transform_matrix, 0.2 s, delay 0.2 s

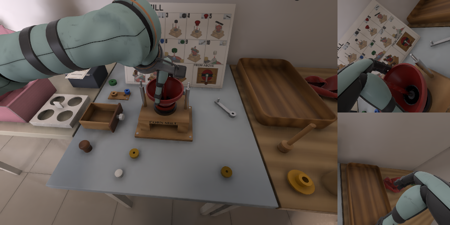R 600 -277 344, 0 0 -100, 54 -84 0, 81, tips 13 -10 103, 18 89 104, 3 90 105. L 543 16 146, 0 -2 -100, -96 28 -1, 81, tips 13 18 100, 18 -97 101, 3 -95 103. Base. Camera 236 1 402, 65 1 -76, 1 -100 0
right matrix: 0.839 0.543 0.001 0.600 0.543 -0.839 0.000 -0.277 0.000 0.001 -1.000 0.344; gripper: 0.081; thumb: 0.013 -0.010 0.103; index: 0.018 0.089 0.104; middle: 0.003 0.090 0.105
left matrix: -0.282 -0.959 0.001 0.543 -0.959 0.282 -0.021 0.016 0.020 -0.007 -1.000 0.146; gripper: 0.081; thumb: 0.013 0.018 0.100; index: 0.018 -0.097 0.101; middle: 0.003 -0.095 0.103
base: 0.000 0.000 0.000

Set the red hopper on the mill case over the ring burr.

right matrix: 0.839 0.543 0.001 0.600 0.543 -0.839 -0.001 -0.277 0.000 0.001 -1.000 0.344
left matrix: -0.282 -0.959 0.001 0.542 -0.959 0.282 -0.021 0.019 0.020 -0.007 -1.000 0.180; thumb: 0.011 0.026 0.093; index: 0.018 -0.104 0.095; middle: 0.003 -0.104 0.096
